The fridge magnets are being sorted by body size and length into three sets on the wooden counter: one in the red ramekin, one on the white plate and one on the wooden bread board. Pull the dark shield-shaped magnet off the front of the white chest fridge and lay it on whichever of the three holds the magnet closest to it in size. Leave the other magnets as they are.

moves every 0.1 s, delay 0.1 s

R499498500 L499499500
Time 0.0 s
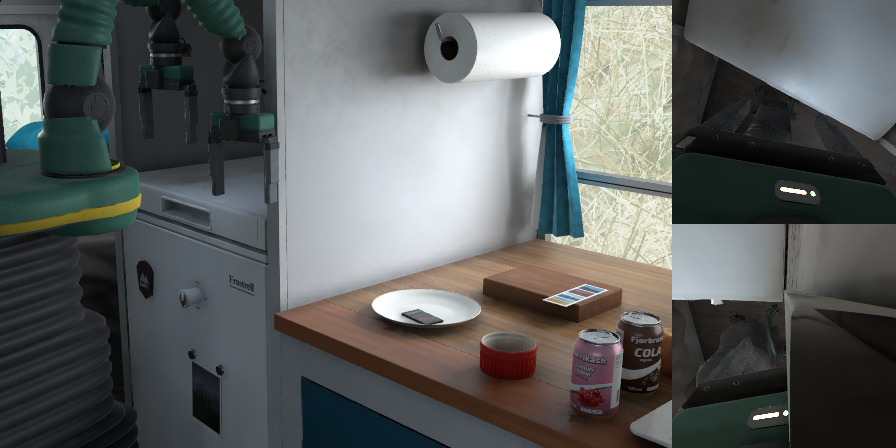C514 R458586634500600500584500445110e411462604 L413569701500600500584500445110e349471667

hold
Le497500506
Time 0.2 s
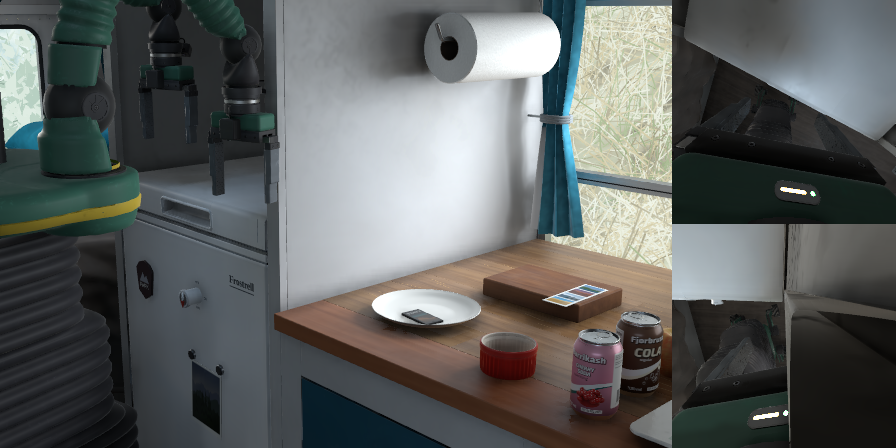C514 R459585634500600500584500445110e411462604 L413569701500600500584500445110e349471667

R498499499 L498498499
Le497500506
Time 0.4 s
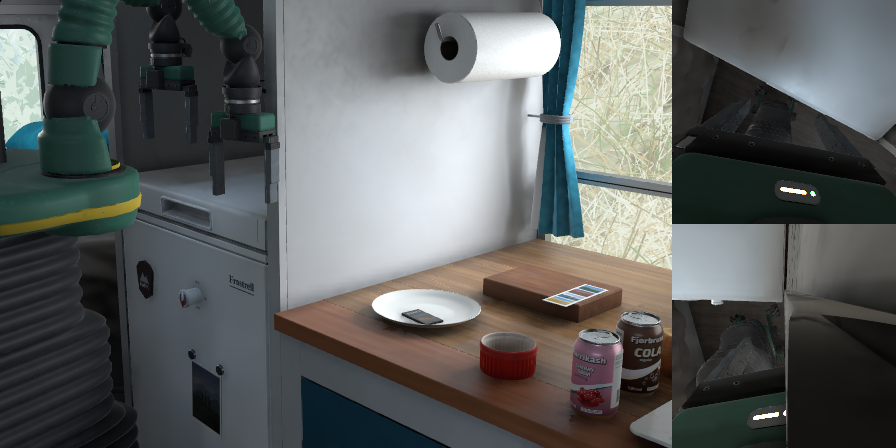C514 R459585634500600500584500445110e411462604 L413569701500600500584500445110e349471668

hold
hold
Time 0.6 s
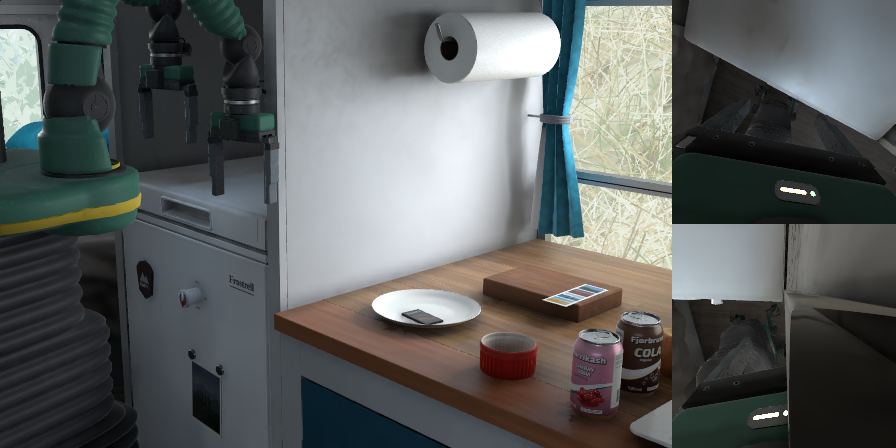C514 R458586634500600500584500445110e411462604 L413569701500600500584500445110e348470669

hold
hold
B496497493
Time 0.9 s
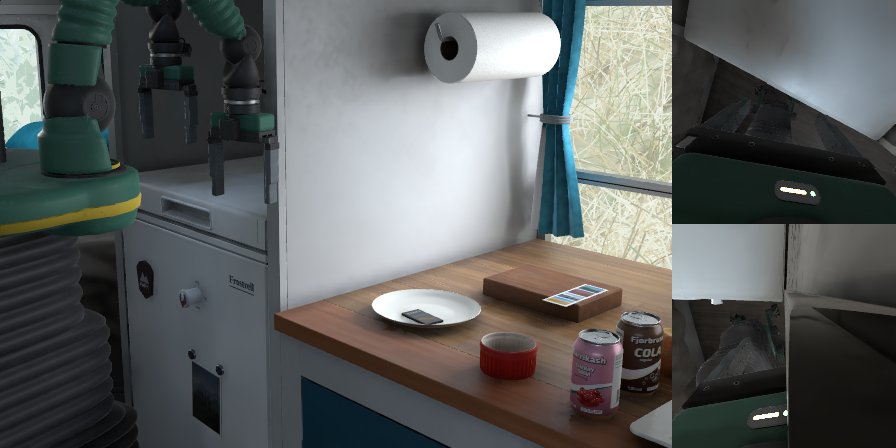C514 R458586634500600500584500445110e411462604 L413569701500600500584500445110e348471669

B488492479
B480486464
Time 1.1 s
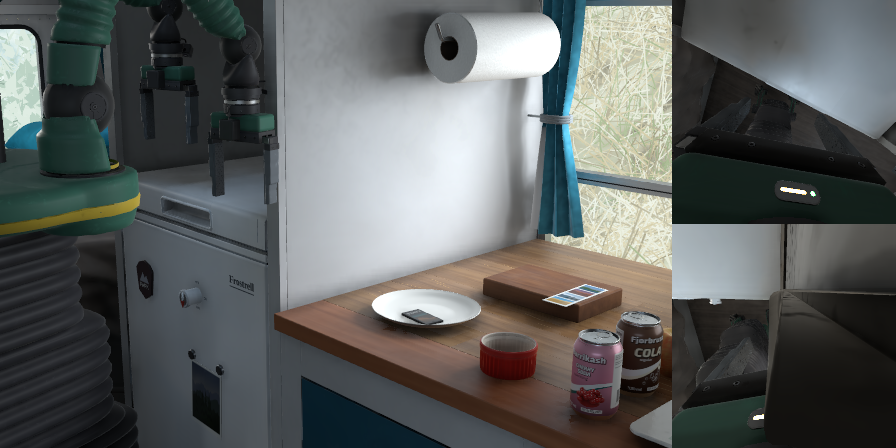C514 R459586631500600499583500444110e411462603 L414569699500600499583500444110e348471668

B472481451
B466477441
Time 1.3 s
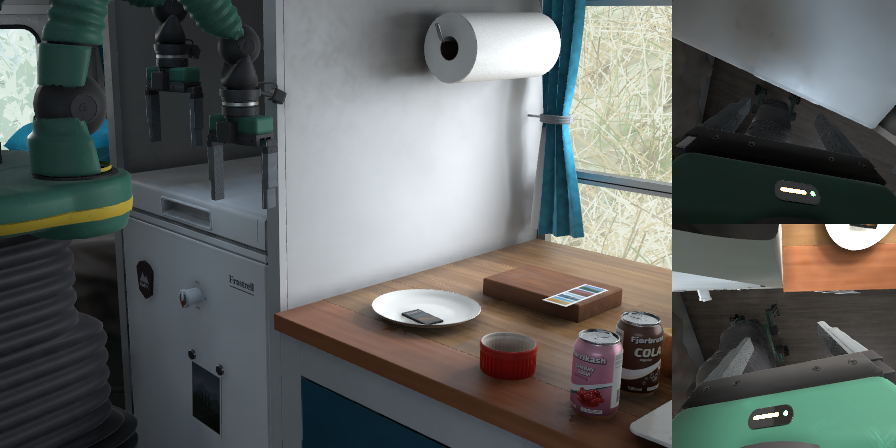C514 R459585619500600499579499439110e411462594 L419569689500600499579499439110e351470663

B462475434
B460475431
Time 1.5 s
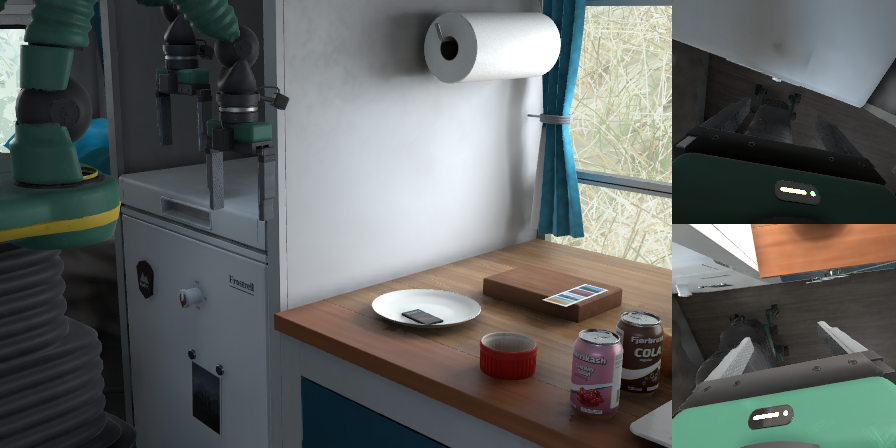C514 R461585597500600500573500432110e409462580 L427569671500600500573500431110e356470654

B460476432
B463478437
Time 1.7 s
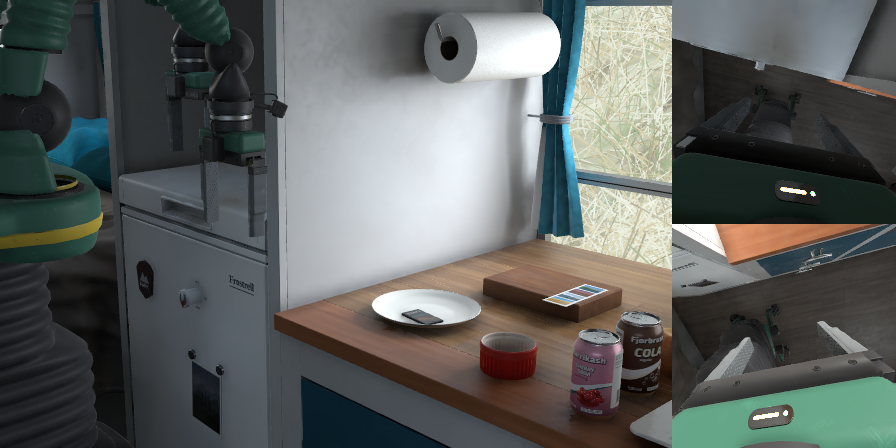C514 R459586574500600500565501424110e406462563 L434569651499600500565501424110e361470642

B469480445
B476484457
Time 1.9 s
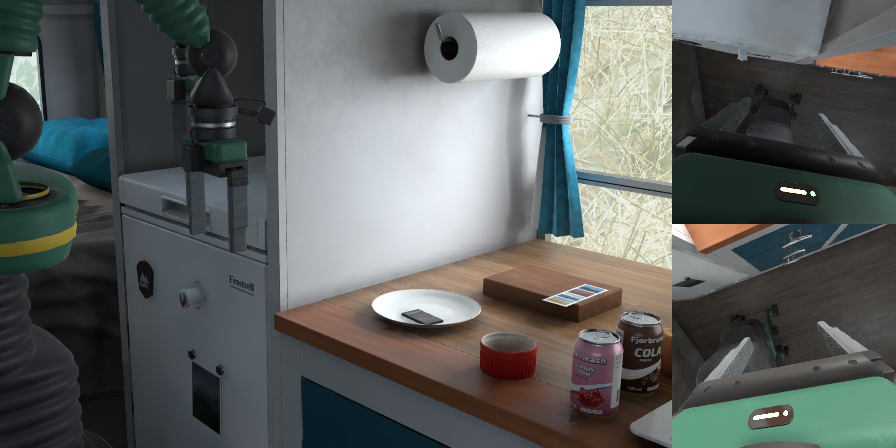C514 R455586555500600501558501418110e401462548 L437569633499600501558501418110e364470631

B484489472
B493495488
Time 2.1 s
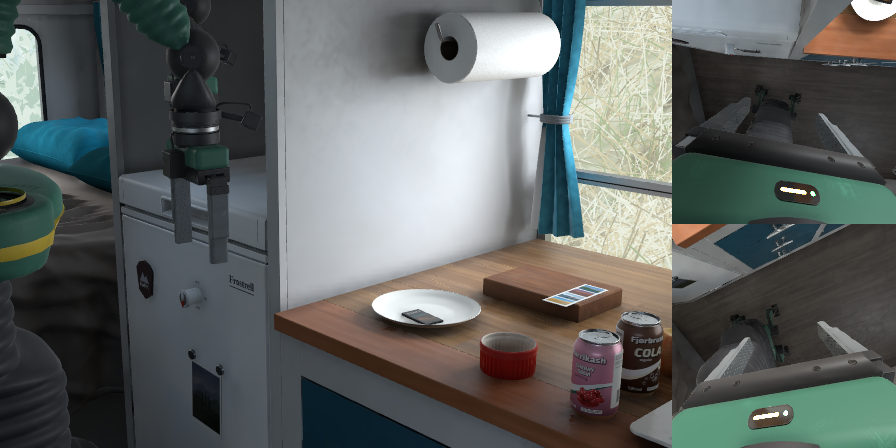C514 R452586543500600501553501415110e397462538 L438569623500600501553501415110e366470624

hold
hold
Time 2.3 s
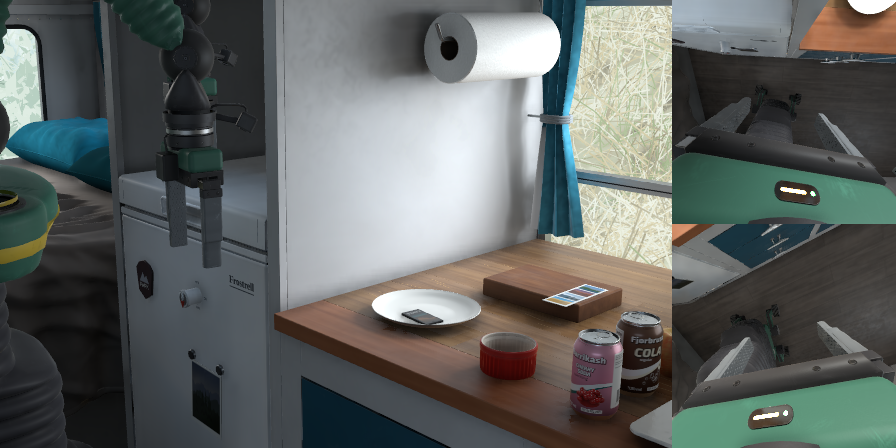C514 R451586540500600501552501415110e395462535 L439569620500600501552501415110e366470621

hold
hold
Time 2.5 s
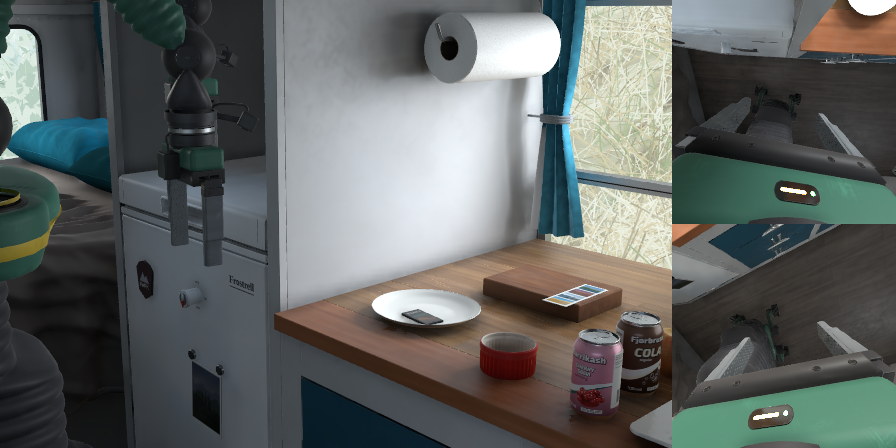C514 R451586542500600500552500415110e395462535 L439569622500600500552500415110e366470621

hold
hold
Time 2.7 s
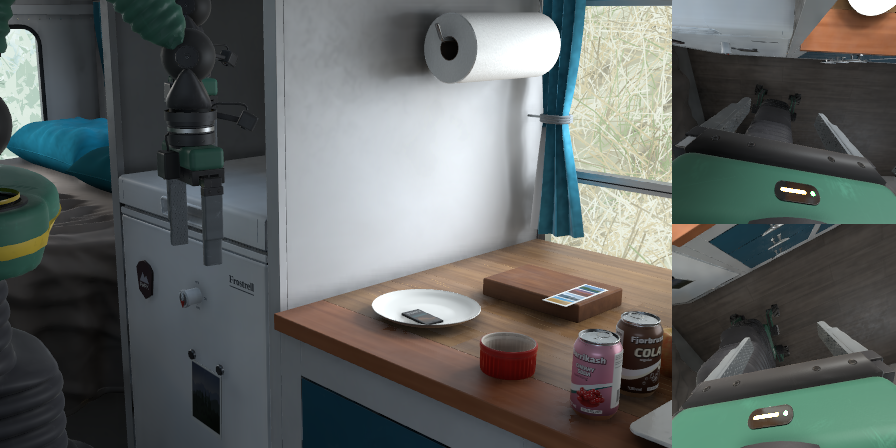C514 R451585542500600500552500415110e396462535 L439569622500600500552500415110e366470621

hold
hold
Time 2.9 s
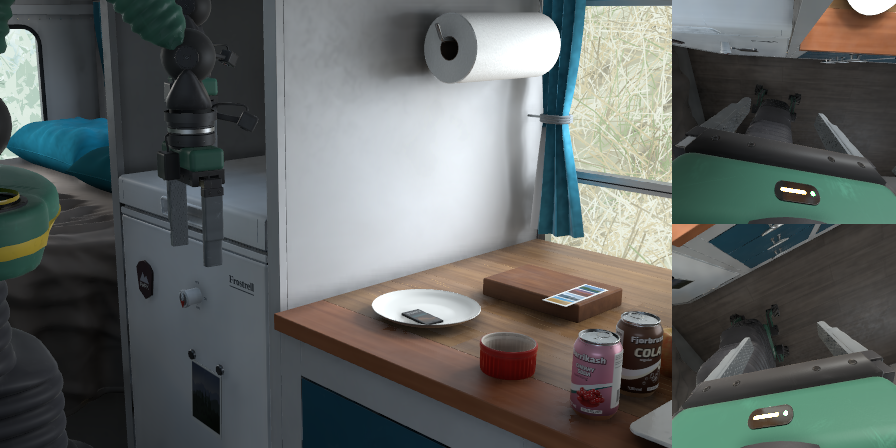C514 R451586541500600500552500415110e396462535 L439569621500600500552500415110e367471621

hold
hold
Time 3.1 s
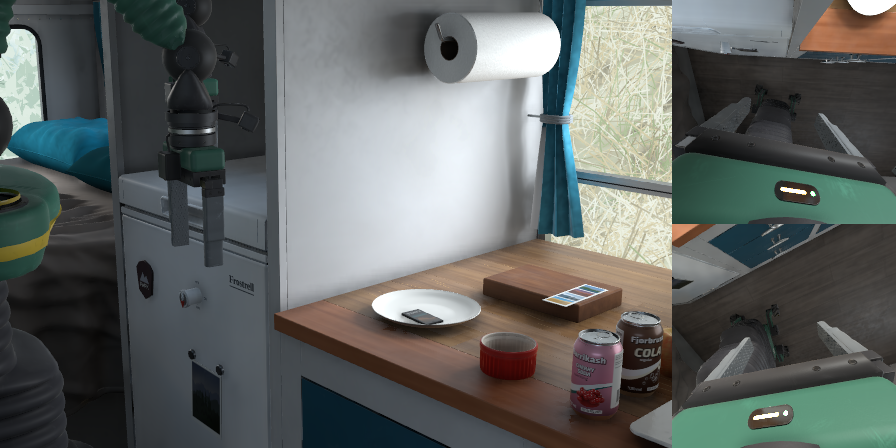C514 R451586541500600500552500415110e396462535 L439569621500600500552500415110e367471621

L493506510501500499500
L487514521501500498500
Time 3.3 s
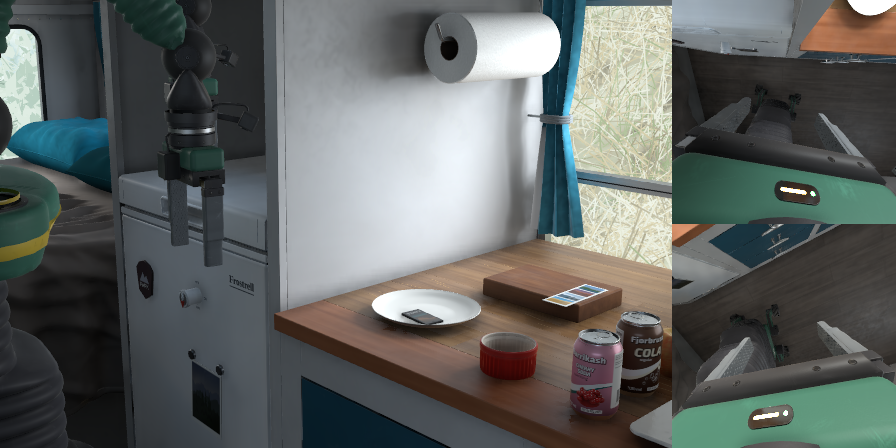C514 R451586541500600500552500415110e396462535 L439569622500600500552500415110e367471621

L481520532502500496500
L477523539503499495500
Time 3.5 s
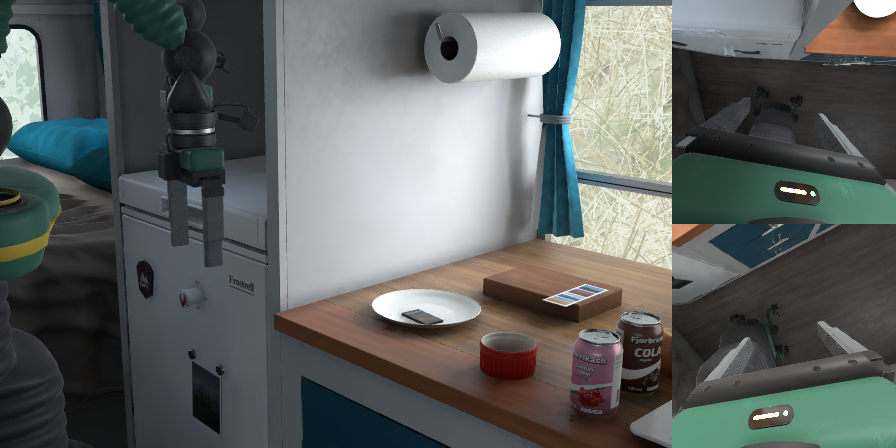C514 R451586541500600500552500415110e396462535 L436573627502600501552500415110e365470622

L475525541504499495500
L475525541504499495500
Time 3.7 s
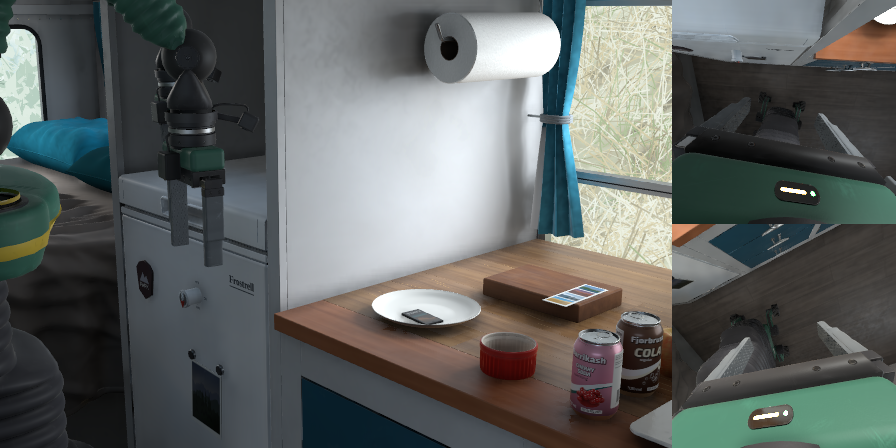C514 R451586541500600500552500415110e396462535 L431579636505600504553500415110e362469624

L475525541505499494500
L475525542505499493500
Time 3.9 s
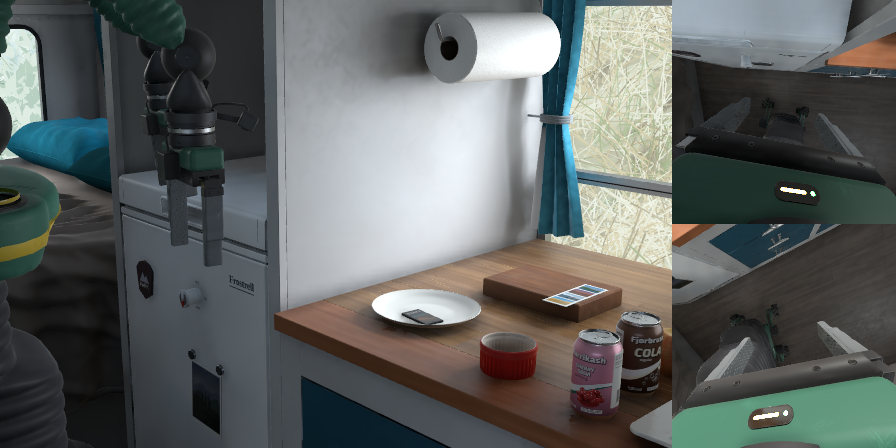C514 R451586541500600500552500415110e396462535 L426585644509599507553501415110e360468625

L475524542505499493500
L475523542506499492500
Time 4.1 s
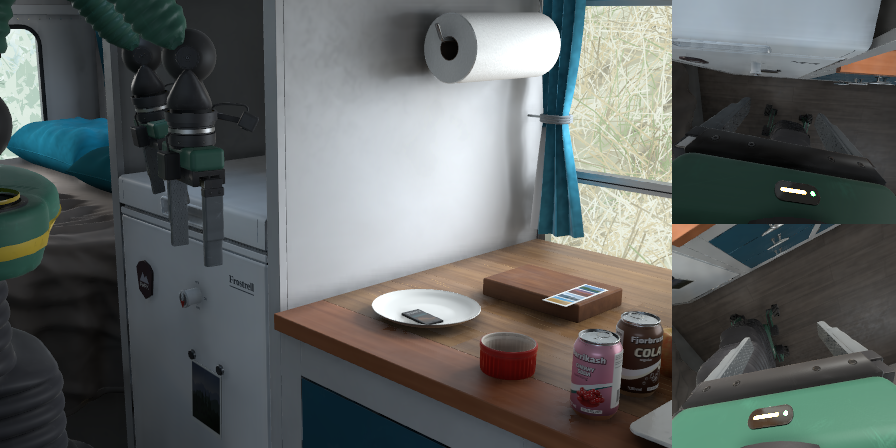C514 R451586541500600500552500415110e396462535 L421591653514598510554501416110e359468627

L475524542507499492500
L475525541507499491500
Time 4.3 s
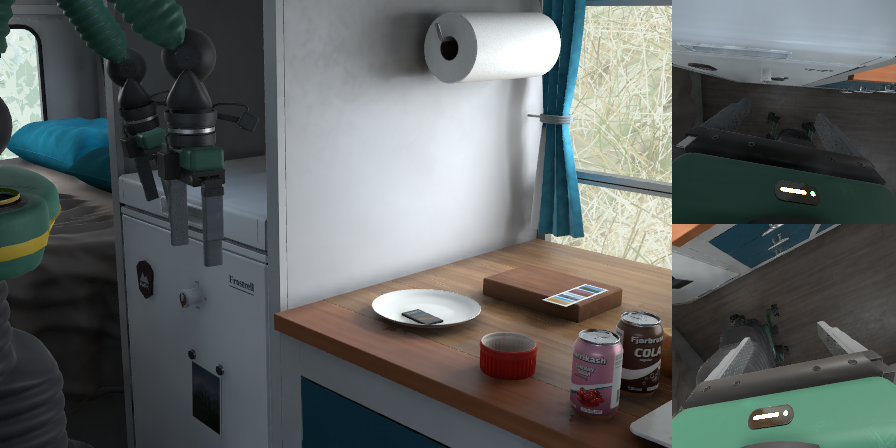C514 R451586542500600500552500415110e396462535 L415596662520597515554502416110e358468630

L475525541508499490500
L475525542508498489500
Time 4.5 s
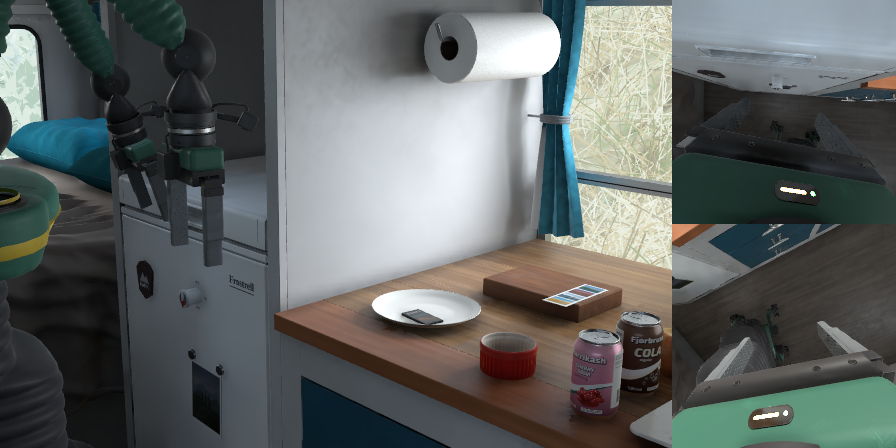C514 R451586541500600500552500415110e396462535 L410602671526595519555502416110e359469634

L476525541509498489500
L476526540509499488500
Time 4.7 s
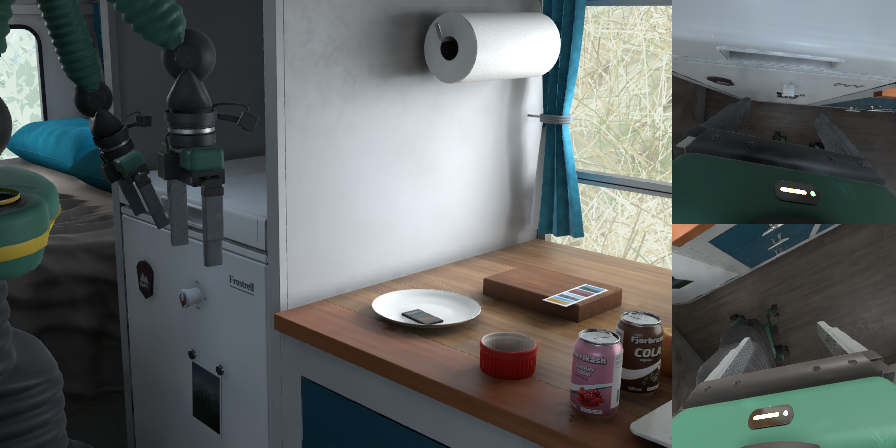C514 R451586541500600500552500415110e396462535 L405607680533591525556503417110e360472640

L476526539510499487500
L476527539511498486500
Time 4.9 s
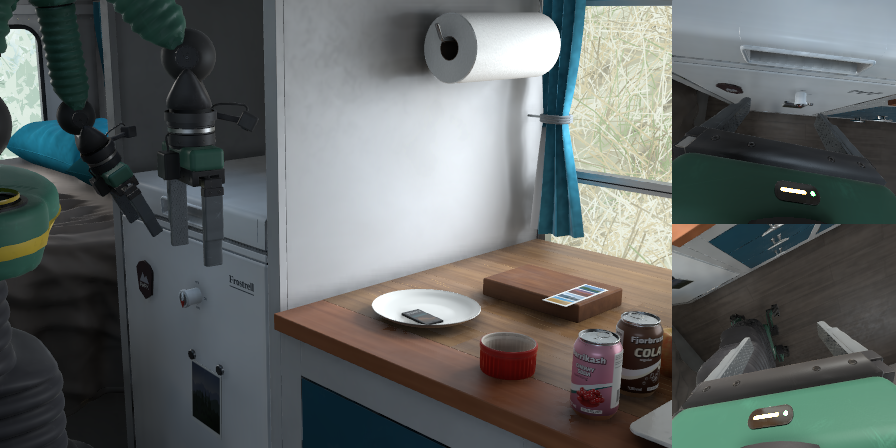C514 R451586541500600500552500415110e396462535 L400613688540586531557503418110e363477648

L477528537511498485500
L478529534511498484500
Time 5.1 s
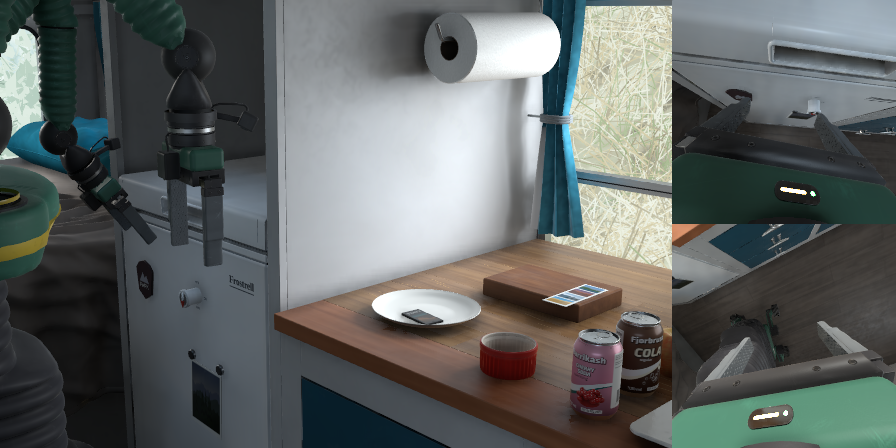C514 R451585542500600500552500415110e396462535 L395619696548579538558504419110e365485659

L479528531512498484500
L480527528512498484500
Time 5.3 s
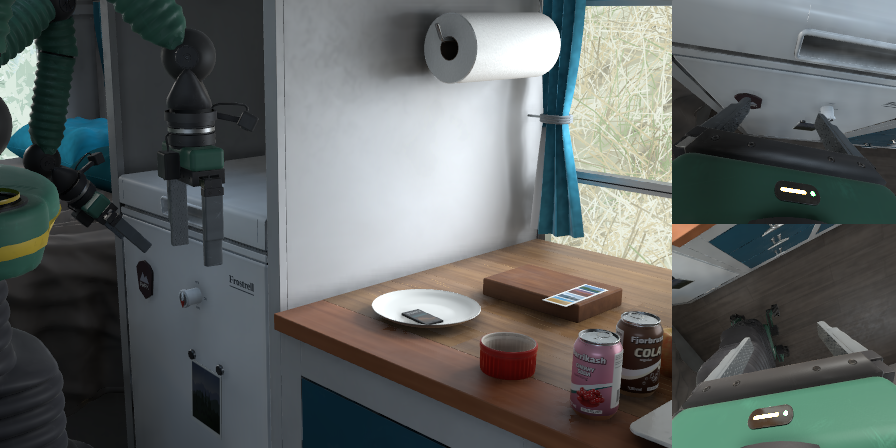C514 R451585542500600500552500415110e396462535 L391626703556570545560503420110e365497671

L482527524512498484500
L483527520512498484500
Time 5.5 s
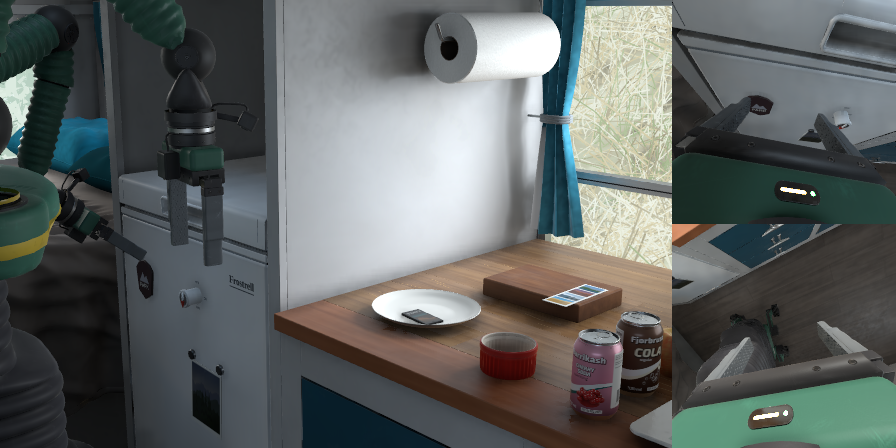C514 R451585542500600500552500415110e396462535 L387631709563559551561504421110e362512680

L484526517512498484500
L486526515511498484500
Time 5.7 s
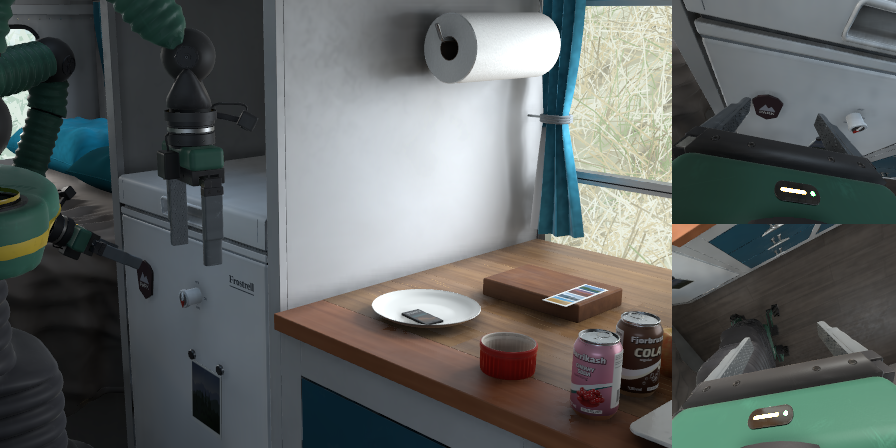C514 R451585542500600500552500415110e396462535 L383637713568547556563503422110e358527687

L487526512511498484500
L488526509511498485500
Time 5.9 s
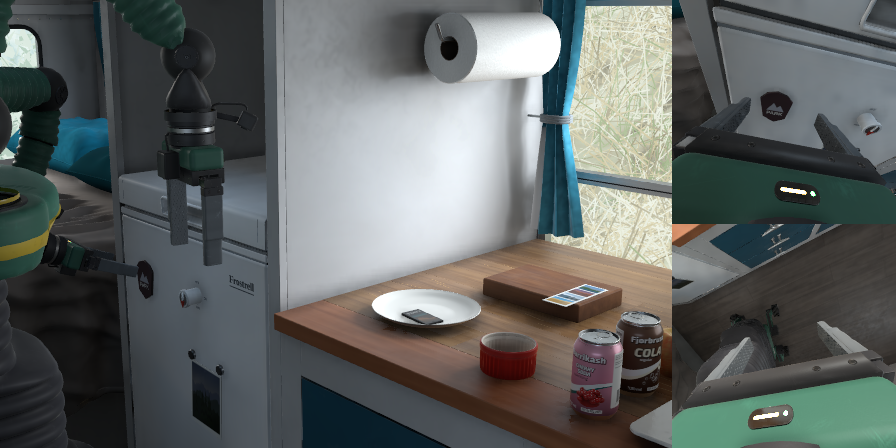C514 R451585542500600500552500415110e396462535 L381643717572534561564502423110e352542690

L489527507512498485500
L490526504511498485500
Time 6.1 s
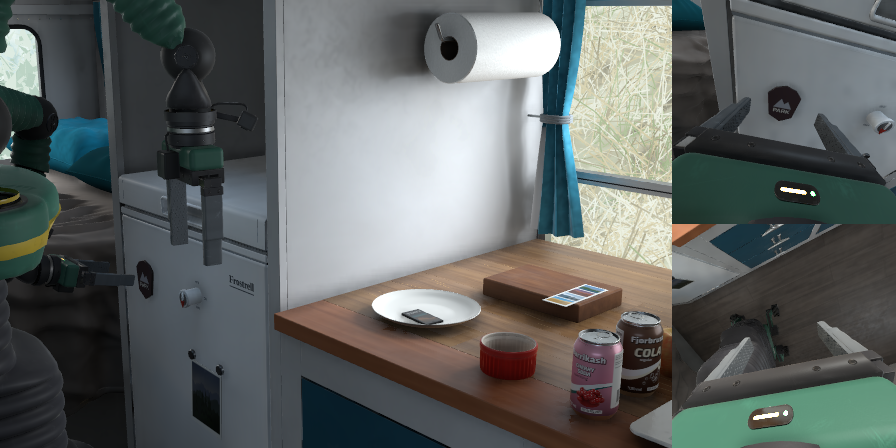C514 R451585542500600500552500415110e396462535 L378649719574521564565502424110e346556690

L492522502509498487500
L494515500507499491500
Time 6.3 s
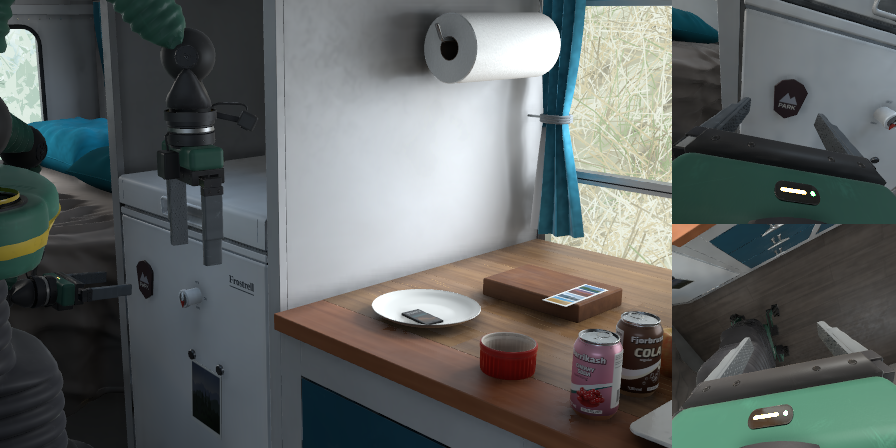C514 R451585542500600500552500415110e396462535 L376654720575508566566500425110e340570686

L497508499504499495500
hold
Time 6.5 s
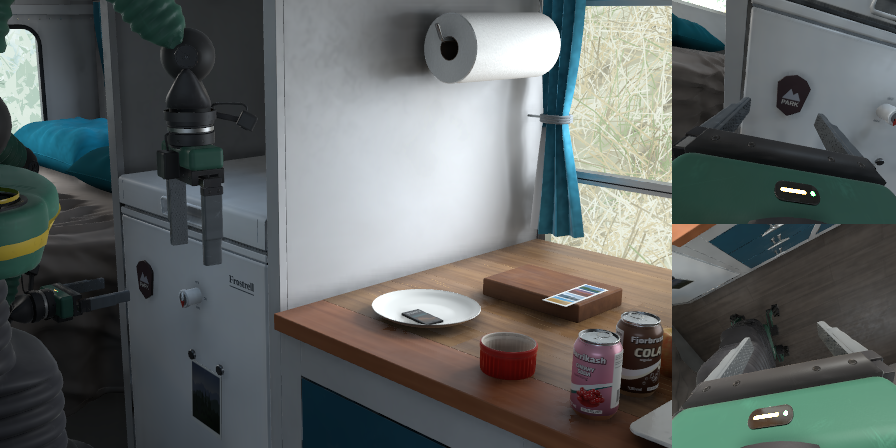C514 R451585542500600500552500415110e396462535 L375657720575500566566500425110e337579682

hold
hold
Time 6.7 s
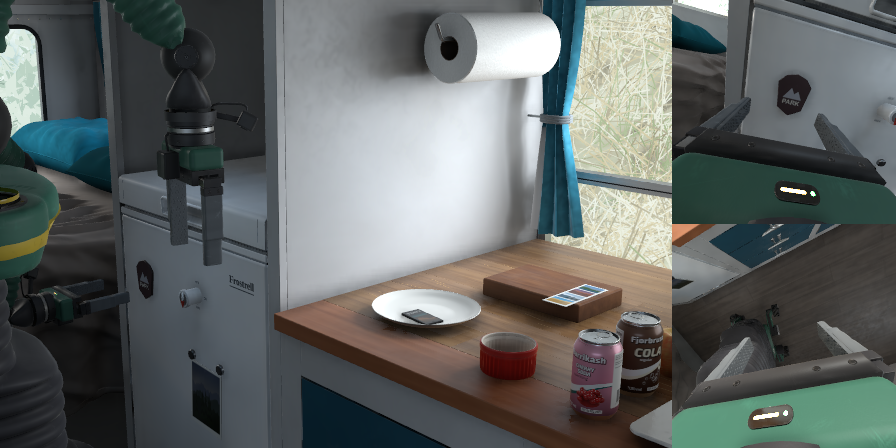C514 R451585542500600500552500415110e396462535 L375658720574499567567500426110e336581681

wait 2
L500497498
hold
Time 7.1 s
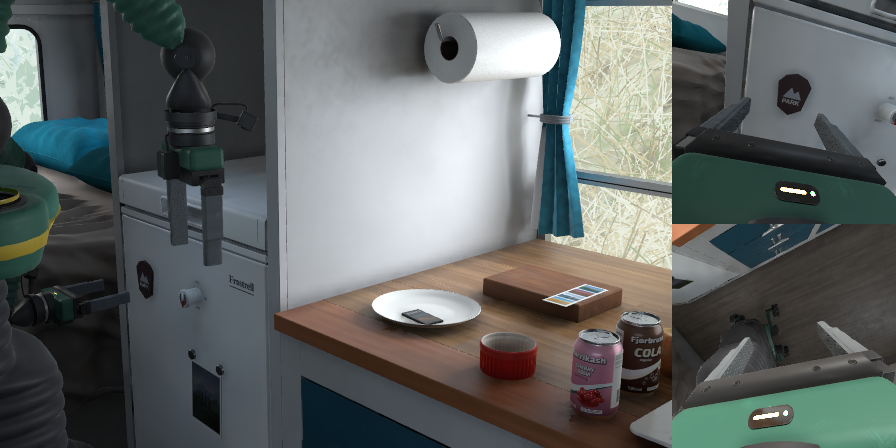C514 R451585542500600500552500415110e396462535 L375658720574500567567500426110e336581681

hold
hold
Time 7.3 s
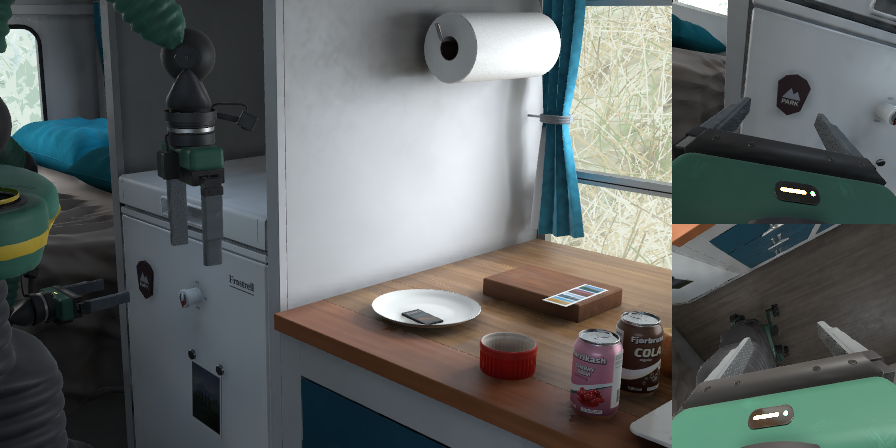C514 R451585542500600500552500415110e396462535 L375657719574500567567500426110e336581681

L517495506500501500487
L532492512500501501475
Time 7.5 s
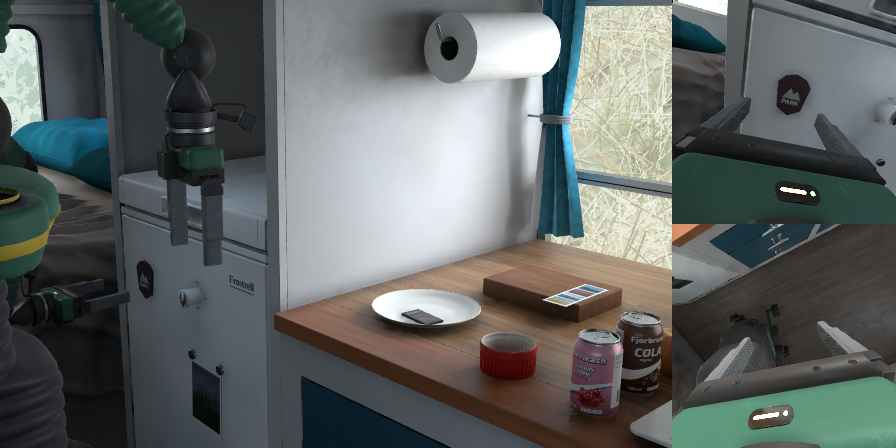C514 R451585542500600500552500415110e396462535 L375657720574500567567500426110e336581681

L534492516
L526496516
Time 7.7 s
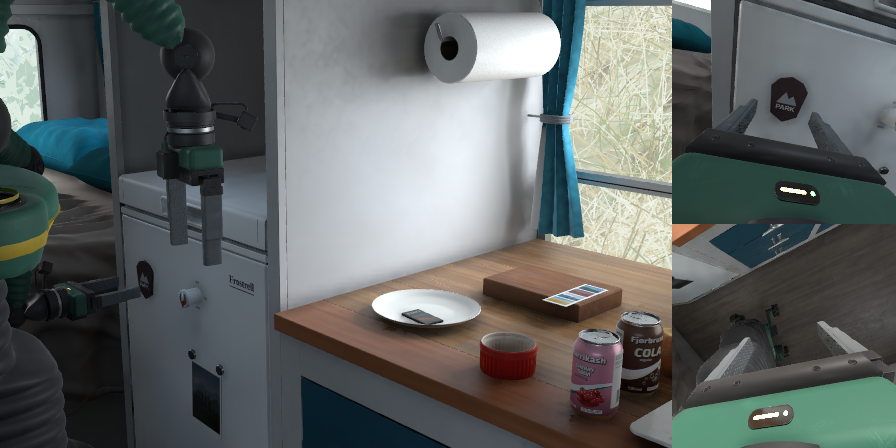C514 R451585542500600500552500415110e396462535 L383656723575500566566500425085e340578682

L517497513
L510497508
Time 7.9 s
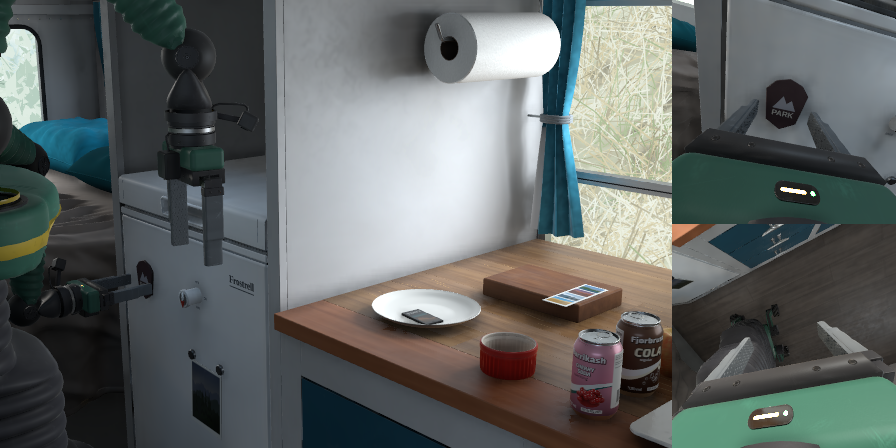C514 R451585542500600500552500415110e396462535 L388655727575500566566500425085e342577682

L505498504
L503499502
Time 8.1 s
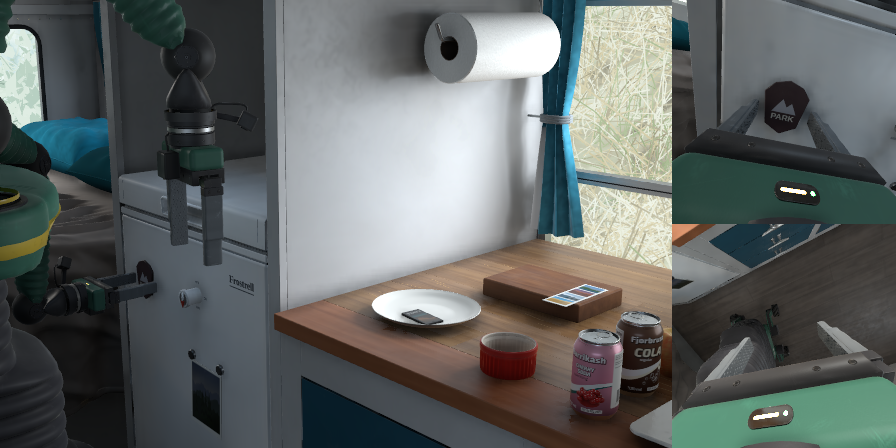C514 R451585542500600500552500415110e396462535 L390655728575500566566500425085e343577682

hold
L500498500
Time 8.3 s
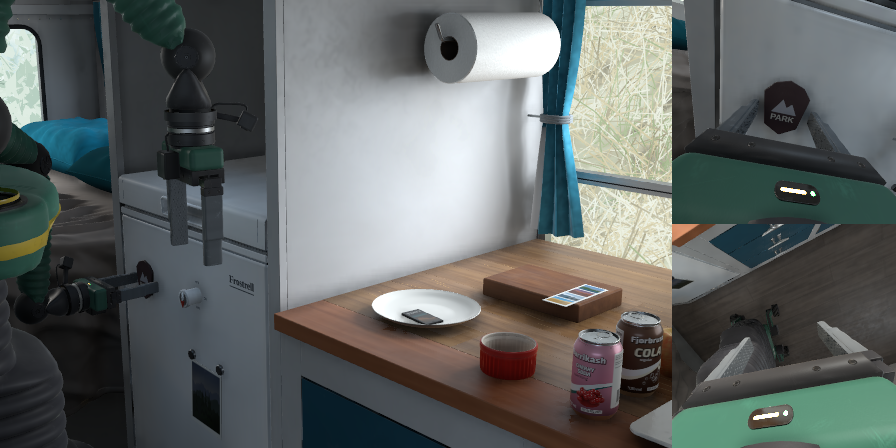C514 R451585542500600500552500415110e396462535 L391655729575500566566500425085e344577682

L500498500500500500460
L500498500500500500460
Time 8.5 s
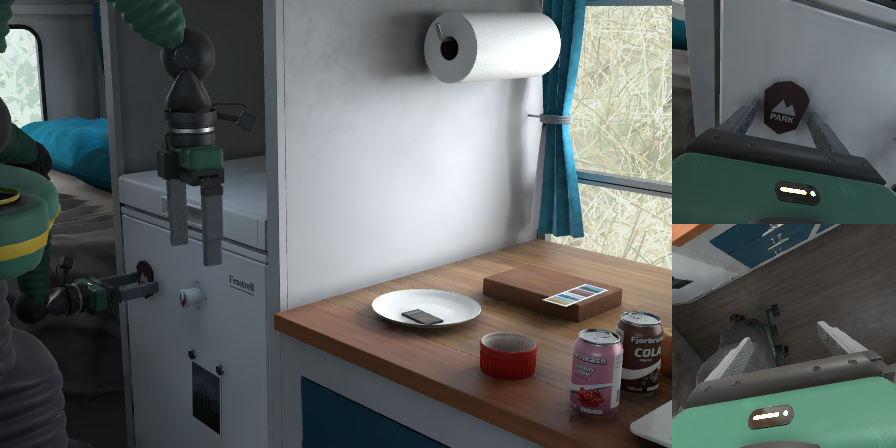C514 R451585542500600500552500415110e396462535 L391655729575501566566500425084e344577682

L500498499500500500460
L501498499500500500460
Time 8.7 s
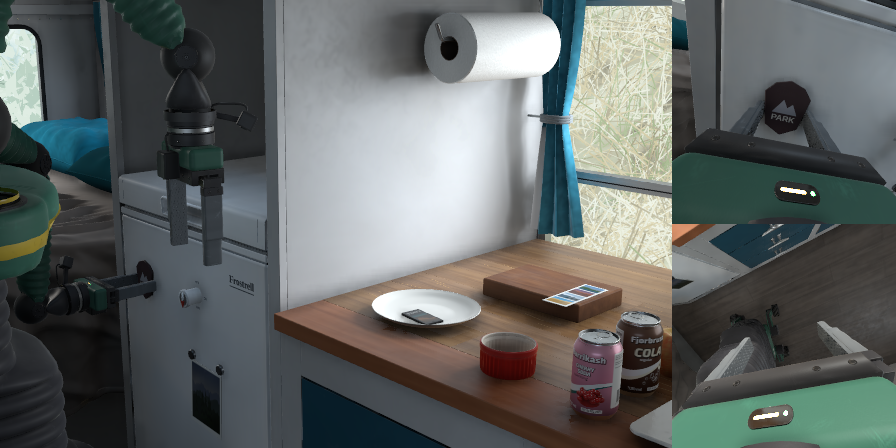C514 R451585542500600500552500415110e396462535 L390655729574501567567500426066e344577682

L501499499500500500490
L501499499500500500490
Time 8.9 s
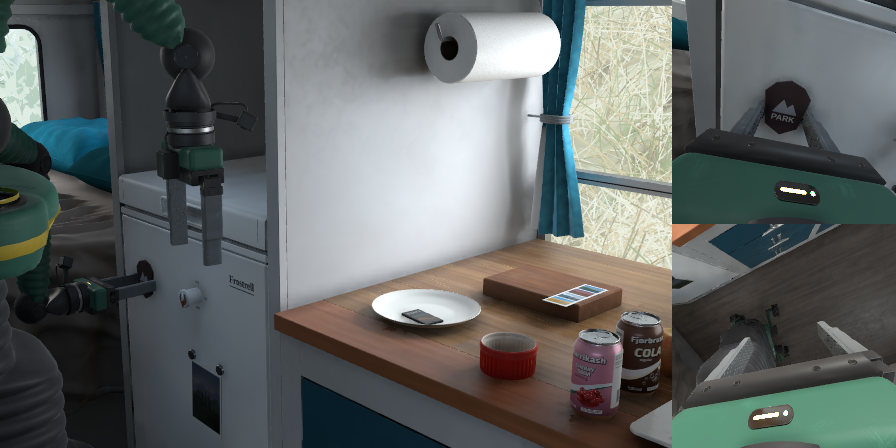C514 R451585542500600500552500415110e396462535 L390655729574501567567500426065e344577682

L501498499500500500490
hold
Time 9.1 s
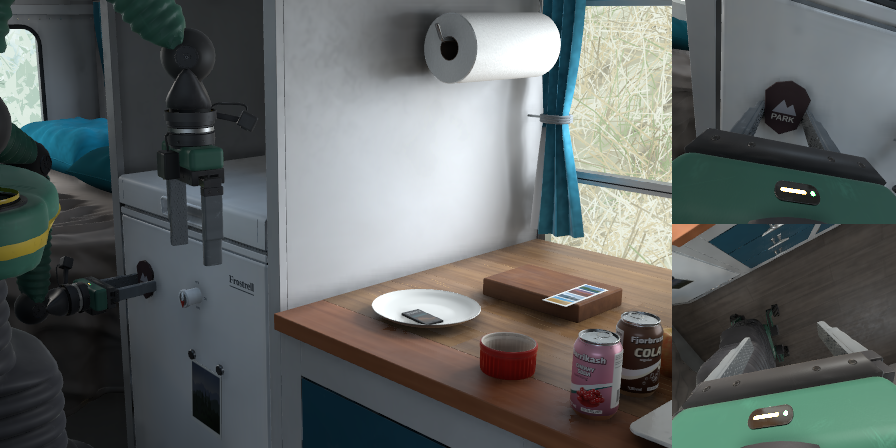C514 R451585542500600500552500415110e396462535 L391655729574500567567500426065e344577682

L500498500
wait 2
L496498496
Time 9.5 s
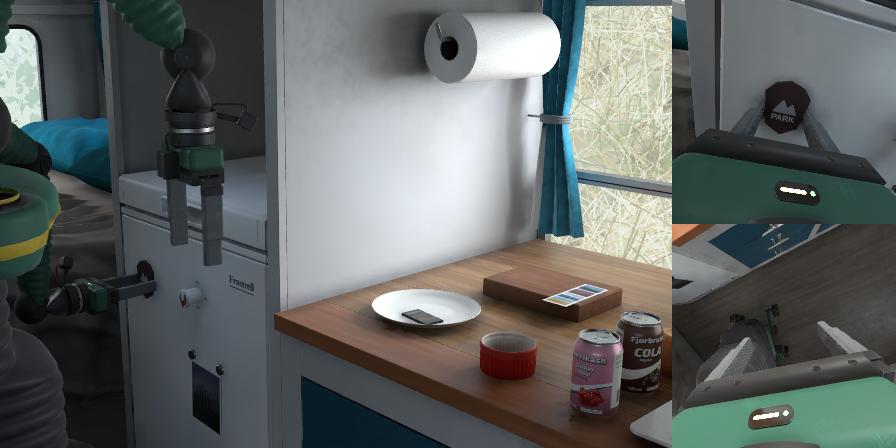C514 R451585542500600500552500415110e396462535 L391655729574500567567500426065e344577682

L492498492
L486499488499500501500
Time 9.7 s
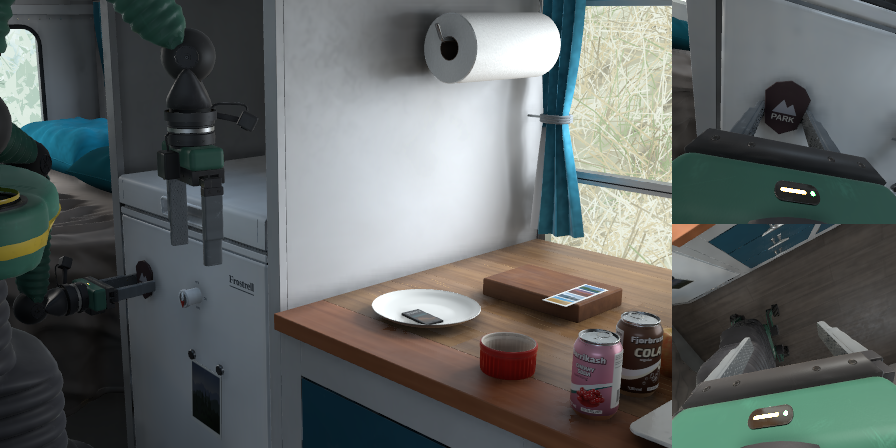C514 R451585542500600500552500415110e396462535 L390655728574501567567500426065e344577682

L483499485498500502500
L486499485494500506500
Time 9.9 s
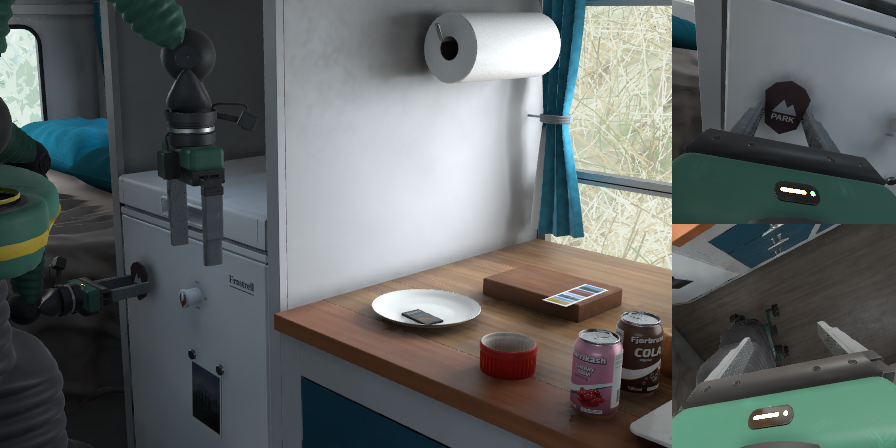C514 R451585542500600500552500415110e396462535 L386655725574503567567500426065e343576682

L490498486491500511500
L494496486488500513500
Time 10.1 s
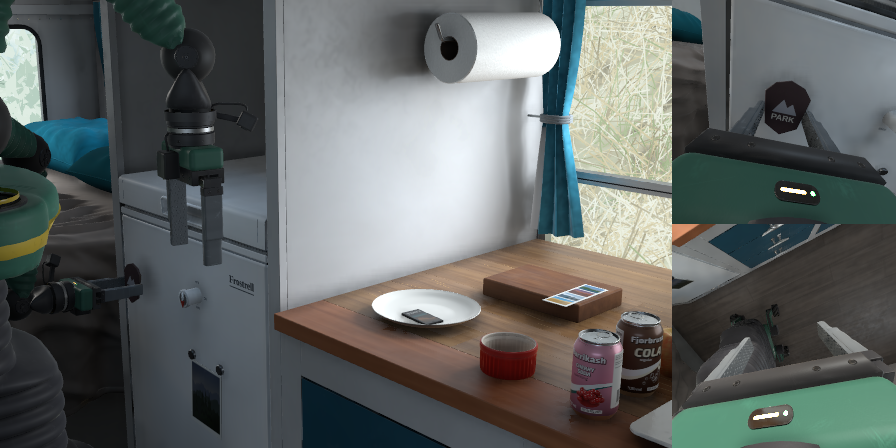C514 R451585542500600500552500415110e396462535 L384656722574510567567500426065e343573684

L498494485488499513500
L501491483488499513500
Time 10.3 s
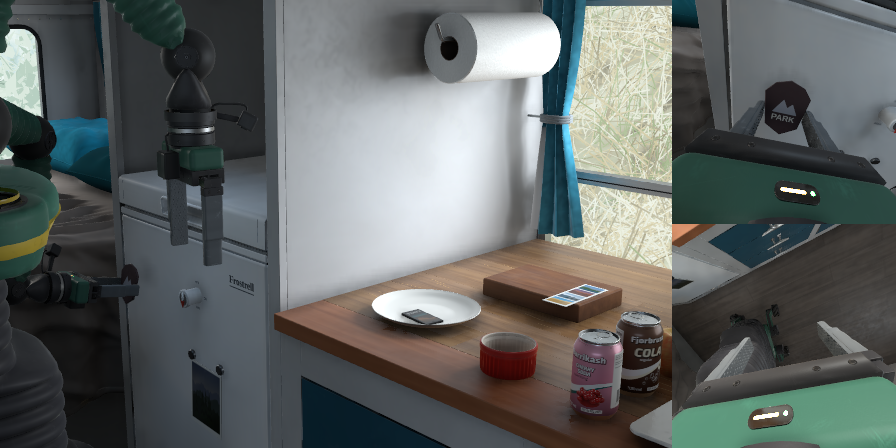C514 R451585542500600500552500415110e396462535 L383655719572523565567500426065e345565687

L503489481487500513500
L505487480487500513500
